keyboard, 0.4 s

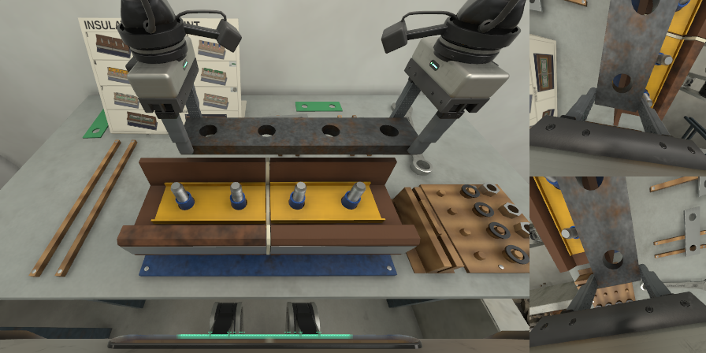R 244 229 273, 0 100 0, 0 0 100, 72. L -127 228 272, 0 100 0, 0 0 -100, 72. Base. Head 0 53. Camera 438, 0 80 60, 100 0 0

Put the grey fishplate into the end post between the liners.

R> a33 f5 s51 x10 L> a33 f3 s51 x10
